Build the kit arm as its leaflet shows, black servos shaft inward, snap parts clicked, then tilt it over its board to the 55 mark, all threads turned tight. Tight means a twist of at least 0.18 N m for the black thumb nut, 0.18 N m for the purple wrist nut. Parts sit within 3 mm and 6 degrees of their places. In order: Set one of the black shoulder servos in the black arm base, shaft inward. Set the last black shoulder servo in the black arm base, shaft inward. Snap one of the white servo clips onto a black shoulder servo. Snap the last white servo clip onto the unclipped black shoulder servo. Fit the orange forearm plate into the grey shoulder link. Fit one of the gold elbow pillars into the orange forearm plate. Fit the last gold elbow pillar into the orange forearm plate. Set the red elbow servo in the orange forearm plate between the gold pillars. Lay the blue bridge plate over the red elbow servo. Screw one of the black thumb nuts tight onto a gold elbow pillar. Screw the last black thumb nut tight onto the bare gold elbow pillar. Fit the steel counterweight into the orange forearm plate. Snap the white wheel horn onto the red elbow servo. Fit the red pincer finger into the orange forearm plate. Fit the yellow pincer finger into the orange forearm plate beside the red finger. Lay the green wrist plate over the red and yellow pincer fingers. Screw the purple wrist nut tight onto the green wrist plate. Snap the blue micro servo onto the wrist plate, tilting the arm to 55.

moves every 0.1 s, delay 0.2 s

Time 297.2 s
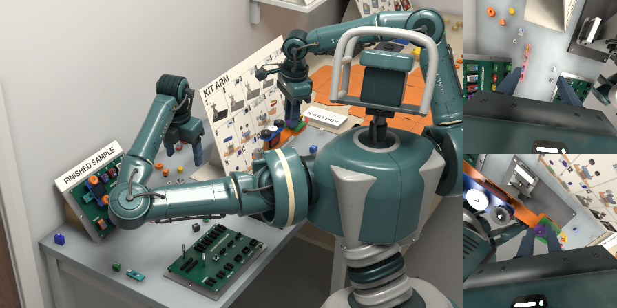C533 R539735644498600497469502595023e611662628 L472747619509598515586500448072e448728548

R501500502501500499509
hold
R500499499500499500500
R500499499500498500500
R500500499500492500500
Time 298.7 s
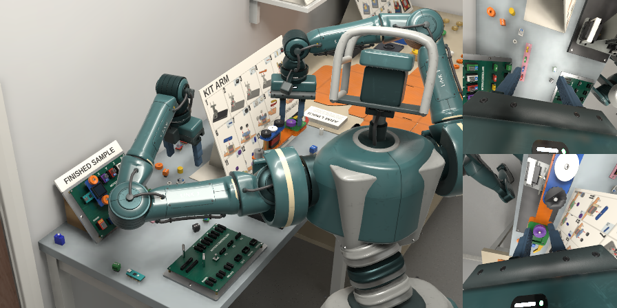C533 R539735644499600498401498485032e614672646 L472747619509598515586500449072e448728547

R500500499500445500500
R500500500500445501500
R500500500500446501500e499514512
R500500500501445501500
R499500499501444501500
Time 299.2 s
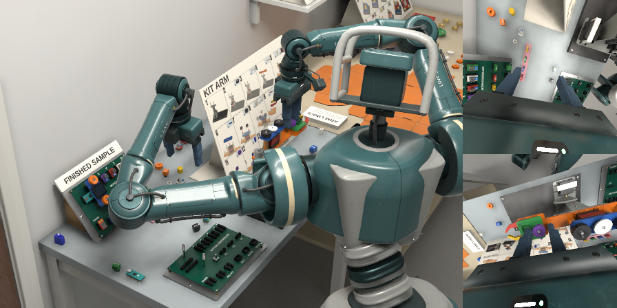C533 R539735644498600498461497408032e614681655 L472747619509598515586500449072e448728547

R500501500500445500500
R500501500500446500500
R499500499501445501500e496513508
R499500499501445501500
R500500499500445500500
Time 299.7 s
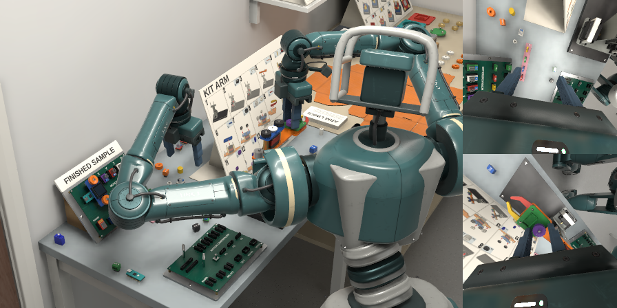C533 R539735644498600498559499419032e613689661 L472747619509598515586500449072e448728548

R500500500500445500500
R500500500501445500500
R500500500501446501500e496511504
R500500500500445501500e499503501
R500500500500445500500e500500500
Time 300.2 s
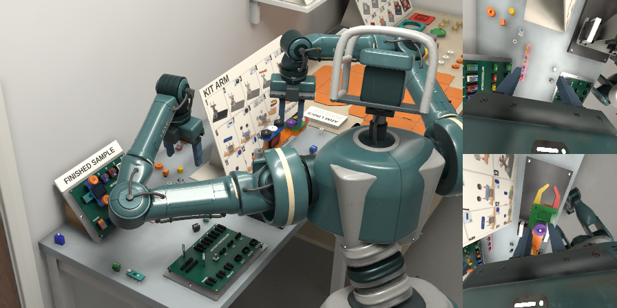C533 R539735644499600498600502510032e610697664 L472747619509598515586500448072e448728547

R500500500501445500500e499502500
R500500500501449500500e500499499
R500500500500468500500
hold
hold
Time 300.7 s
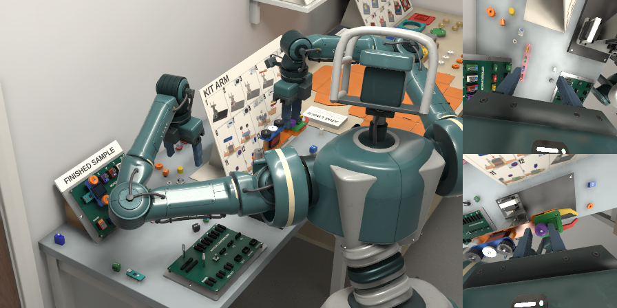C533 R539735644499600498549502587032e610697664 L472747619509598515586500448072e448728548

R500500500500500500482
hold
hold
hold
R499501499500504500500
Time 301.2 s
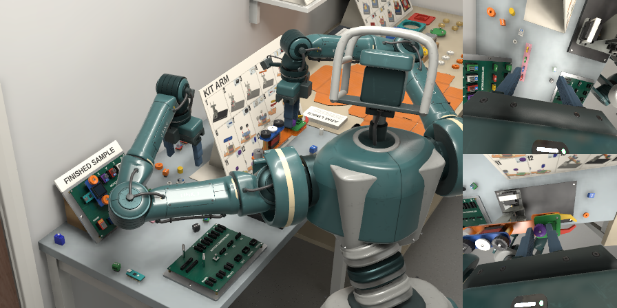C533 R539735645499600498545502589024e610697664 L472747619509598515586500448072e448728548

R499501499500522500500
R499501499500541500500e504488495
R499501499499551500500
R500501499499554500500
R500501499499554500500
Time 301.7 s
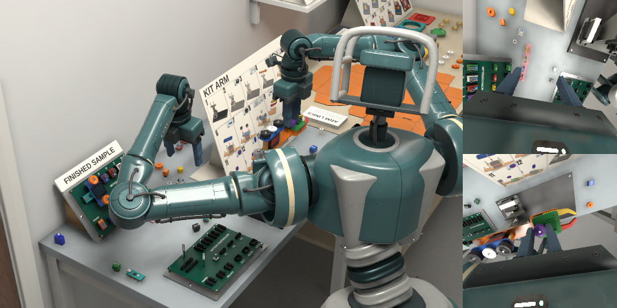C533 R539735645499600498576502564024e611693662 L472747619509598515586500448072e448729548

R500501499500553500500e504484492
R500501499500553500500
R500501500499552500500
R500501500499552500500e503485489
R500501500500553499500
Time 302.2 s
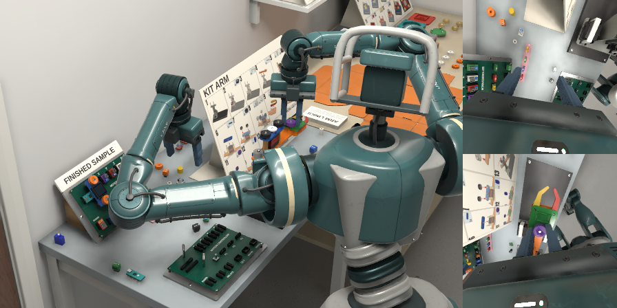C533 R539735644499600498596501471024e613686659 L472747619509598515586500449072e448728547

R500501500500553499500
R500501500500552499500
R500501500500552499500e501483486
R500501500500552500500
R501501501500552500500
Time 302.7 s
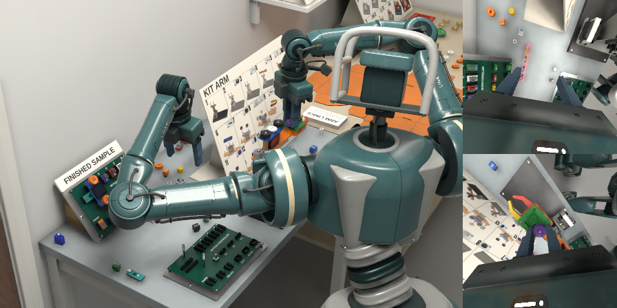C533 R539735644499600498529499404024e614677652 L472747619509598515586500449072e448728548

R501501501499552499500e500485482
R501501501499552499500
R501501501500552499500
R501501501500552499500
R501501501500553499500
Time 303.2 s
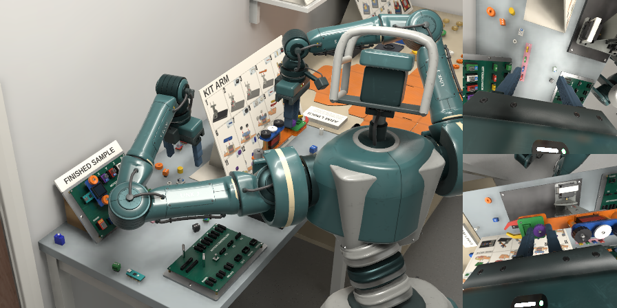C533 R539735644498600497437497423024e614669642 L472747619509598515586500448072e448728548

R501501501500553499500e494486476
R501500502500553499500
R501500502500553498500e495493485
R501500502500552498500e498499496
R501500501500551499500e500501500
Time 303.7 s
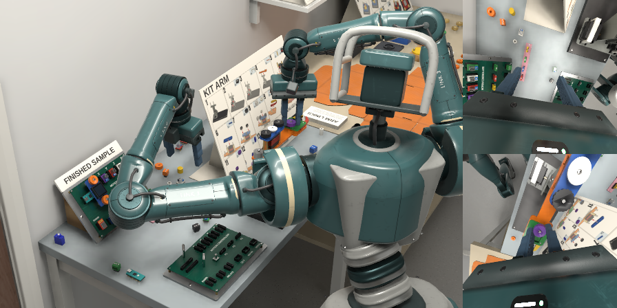C533 R539735644498600497401498510024e612663632 L472747619509598515586500448072e448728547

R501500501500552499500e500500500
R501500501500552499500e498497494
R501500502500549499500
R501500502500530499500
R501500502501511499500
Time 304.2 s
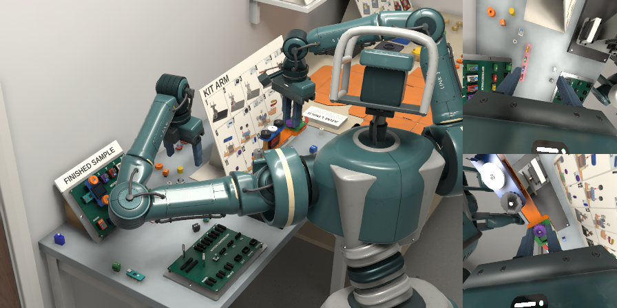C533 R539735644498600497453501588023e611662629 L472747619509598515586500449072e448728548

hold
hold
R500500502501499500510
R500500502501499500509
hold
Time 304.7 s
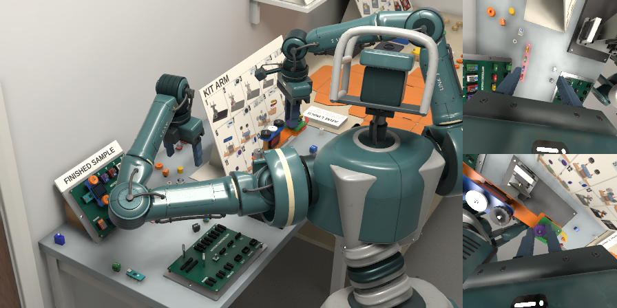C533 R539735644499600497470502595023e611662627 L472747619509598515586500448072e448728548

hold
R500500499500498500500
R500500499500492500500
R500500499500482500500
R500500499500466500500
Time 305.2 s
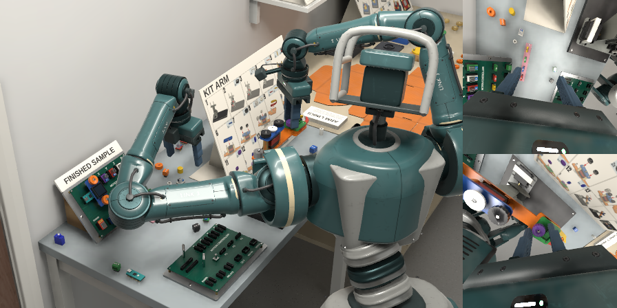C533 R539735644498600498467501594032e611662628 L472747619509598515586500448072e448728548

R500500500500452500500
R499500500500446501500
R499500500500445501500
R500500499501444501500
R500500499501444501500
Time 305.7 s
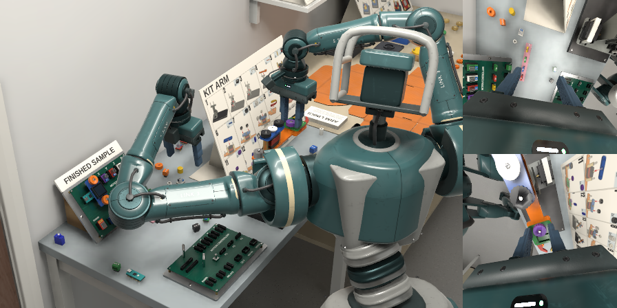C533 R539735644498600498411500545032e614667640 L472747619509598515586500448072e448728548

R500500499500445500500
R500500500500445500500e500515517
R499500500500444501500
R500500499500444501500
R500500500500445501500
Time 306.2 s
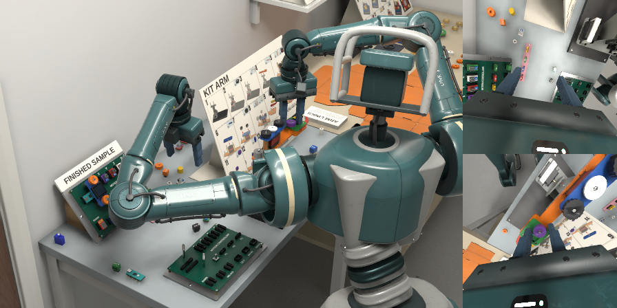C533 R539735644499600498416498446032e615676650 L472747619509598515586500448072e448729548

R500501500501445500500e498514512
R499500499501445500500
R499500498500445501500
R500500500500444501500
R500500500500444500500
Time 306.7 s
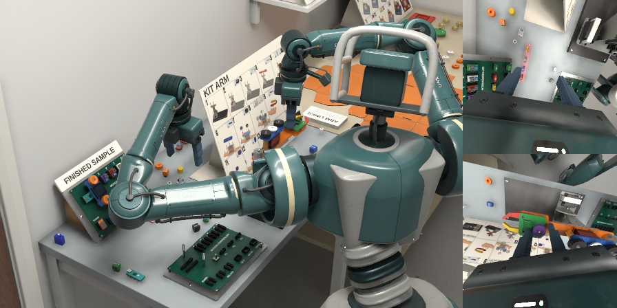C533 R539735644499600498504498400032e613685658 L472747619509598515586500448072e448728548

R500500499500444500500e496513507
R500501499500445501500
R500500500501445501500
R500500500501444501500
R499500500501445500500
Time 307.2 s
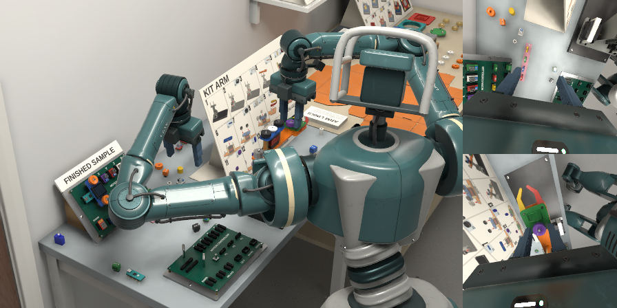C533 R539735644498600498588500453032e612693662 L472747619509598515586500448072e448729548

R500500500500449500500
R500500500500468500500
R500500500500488500500
hold
R500500500500500500481
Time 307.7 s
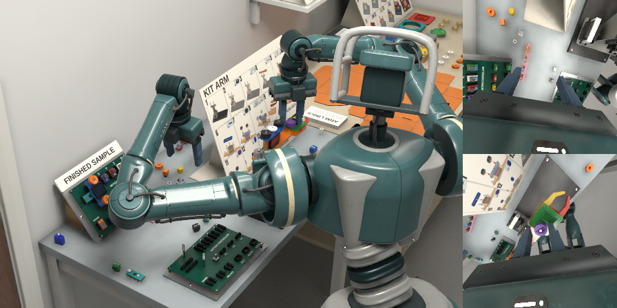C533 R539735644498600498595502531032e610699665 L472747619509598515586500448072e448728548

R500500500
hold
hold
R498500500500504500500e501495498
R498501500500523500500
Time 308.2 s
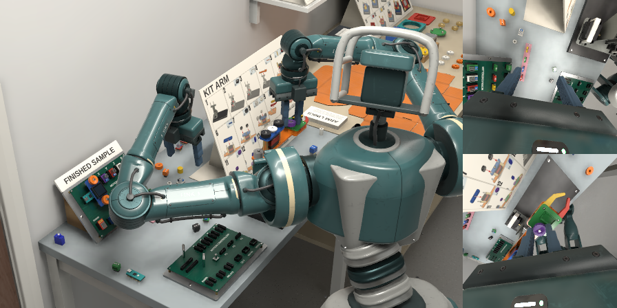C533 R540735644499600498595502531023e610699665 L472747619509598515586500448072e448728548

R498501500500543500500
R499501500500552500500
R499501500500554500500
R500501500500555500500
R500501500500555500500e505484492
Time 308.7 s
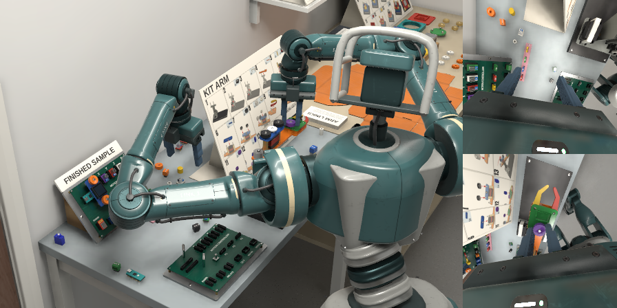C533 R539735644499600498596500470023e611693662 L472747619509598515586500448072e448728548

R500501500500555500500
R501501500500554500500
R501501500500553499500
R501501500499554499500e503483488
R501501500499554499500
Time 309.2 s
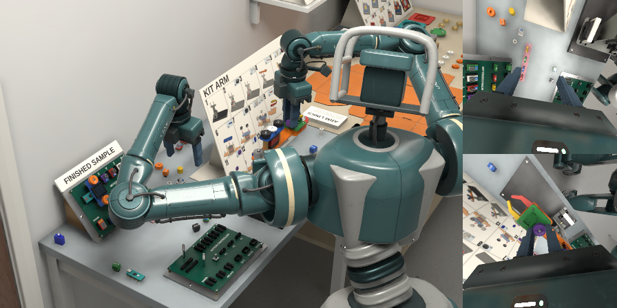C533 R539735644498600498525499403023e613685658 L472747619509598515586500449072e448728548

R502501499499554499500
R502501499499554499500
R502501499499554499500
R502501499499553499500
R501501499499554499500e499483481
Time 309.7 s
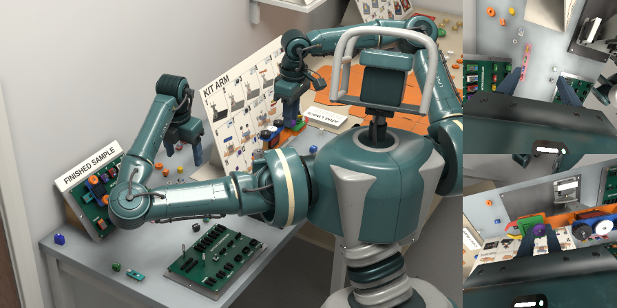C533 R539735645498600498431497427023e615677651 L472747619509598515586500449072e448728548

R501501499499554499500
R501501499499554499500
R501501499499555499500
R501501499499551499500
R500501499500532499500
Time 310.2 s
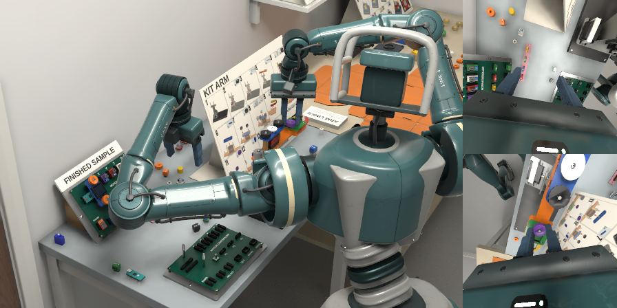C533 R539735644498600498402499519023e614668641 L472747619509598515586500448072e448729548

R500501500500513499500
hold
hold
R500501500500501500510
R500501500500501500509
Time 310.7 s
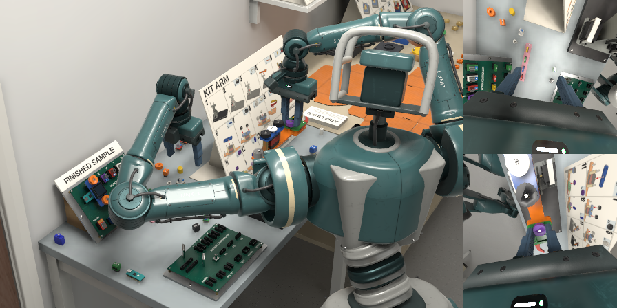C533 R539735644499600498416500554023e613666638 L472747619509598515586500448072e448729548

hold
R500500500500500500500
hold
hold
R505492504500501500500
R513485509500503500500
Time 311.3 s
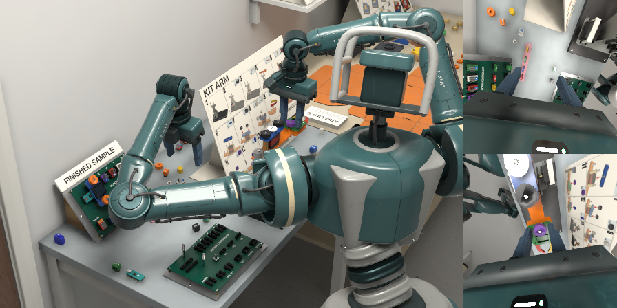C533 R539735644499600498416500555032e613666638 L472747619509598515586500448072e448729548

R528487519500506500500
R541493528500508500500
R548496533500510500500e542497504
R550497533500511500500e545502507
R553500526500511499500e549508511
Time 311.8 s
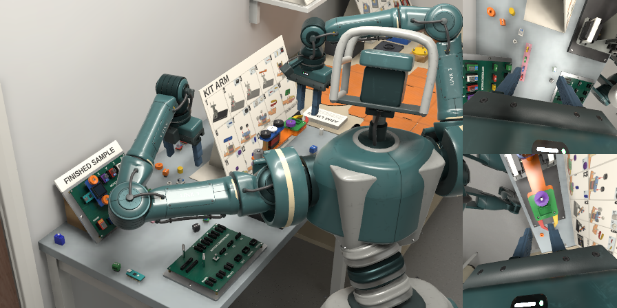C533 R556730656498600498424500565032e629665639 L472747619509598515586500448072e448729548

R557505520500511499500e554516512
R558508512500510499500e556519508
R560510507500510499500e558523503
R560511505501511499500e559529501
R560512504501511499500e557533497
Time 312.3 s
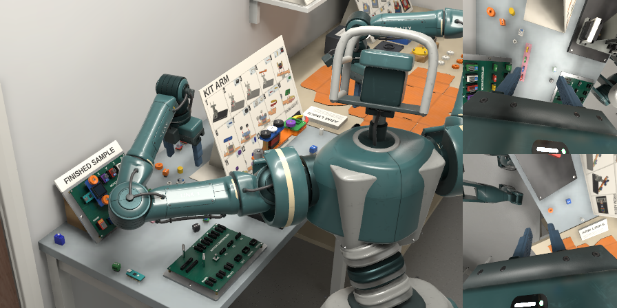C533 R586733666498600499438500579032e659673644 L472747619509598515586500448072e448728548

R560512504500511499500e555538494
R560512504500510499500
R559512505500510499500
R559511505500510499500e542546482
R558511505500510499500
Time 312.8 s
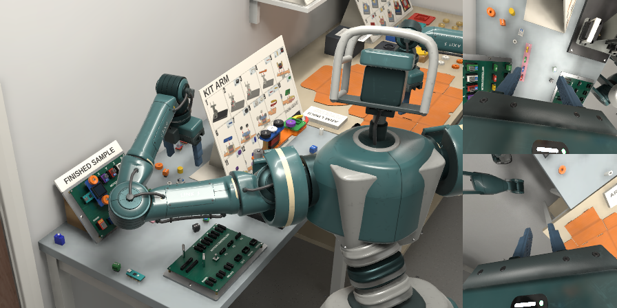C533 R616739669499600500454499589032e683689641 L472747619509598515586500448072e448728547

R554510505500510498500
R541507503500508498500
R528505503500505499500
R514502502
hold
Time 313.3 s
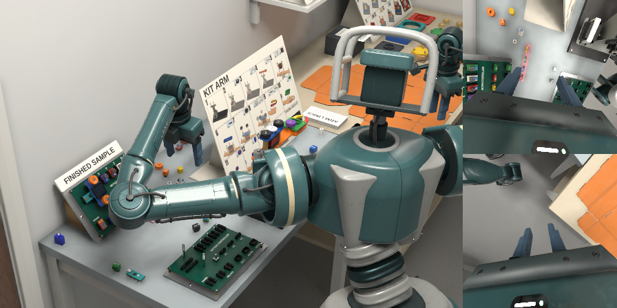C533 R644745671499600500471500596032e702714630 L472747619509598515586500448072e448728547

hold
hold
B500500501
B502496510
B505491527
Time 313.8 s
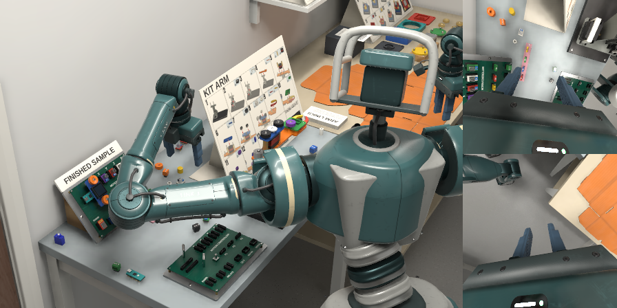C533 R645745671500600500471500596032e702714630 L472747619509598515586500449072e448728547

B509485545
B511481556
B512479560
B511481557
B509484547
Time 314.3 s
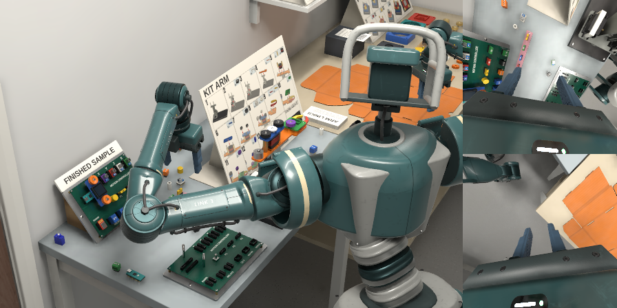C533 R634745687500600500455500589032e697714656 L472747607506598516593500463072e459728533

B505490531
B502496512
hold
hold
hold
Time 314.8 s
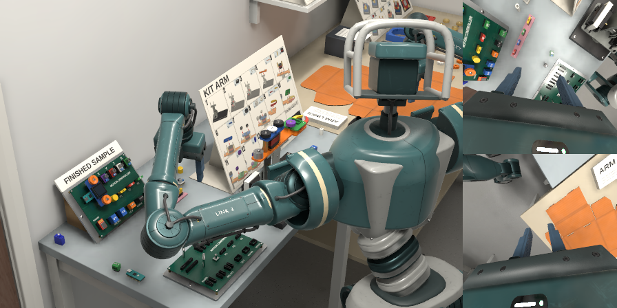C533 R626745696500600500447501585032e692714671 L473747600505598517596500473072e468728525

hold
L498501499
L490504494501500500500
L479508487502501499500
L467512479503502499500
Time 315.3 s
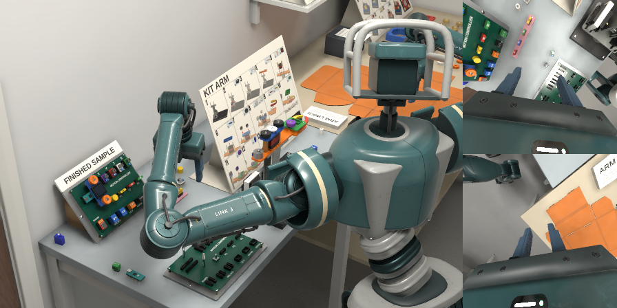C533 R626745696500600500447500585032e692714670 L471748599505598517596500473072e468730524

L458516473503502499500
L453518470504502499500
L453519470504502499500
L452519470504502499500e512507486
L452518471504502500500
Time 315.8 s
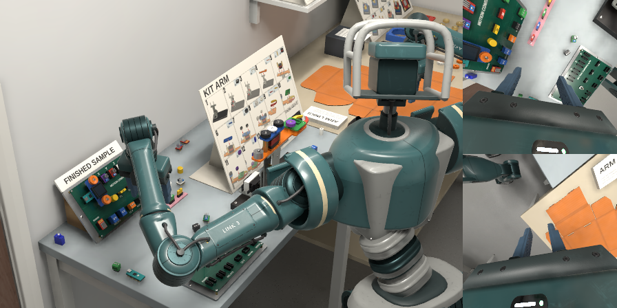C533 R626745696500600500447500585032e692714670 L449757584509597524595499469072e476740514

L450519474504502500500
L449520480503502499500
L451520493502502500500
L453520505502501500500
L456520517502500500500
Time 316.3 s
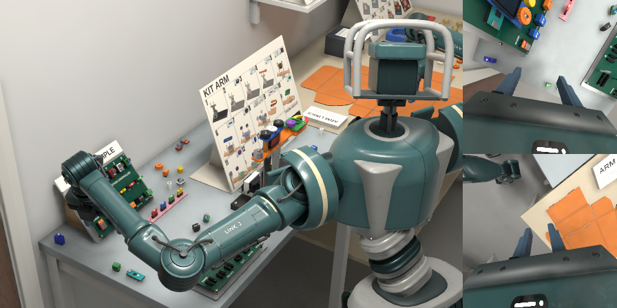C533 R626745695500600500447500585032e692714670 L423767572512595530594499465072e475737515

L459519524
L467515523501500501500
L477510518
L488506511
L496503505
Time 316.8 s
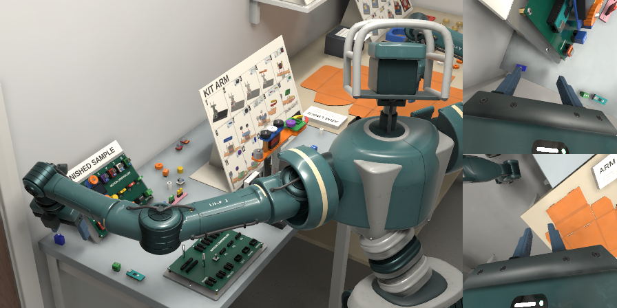C533 R626745696500600500447500585032e692714671 L404776581513594532594499465072e464727531

hold
L500500501
hold
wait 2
L497510502
L494518504
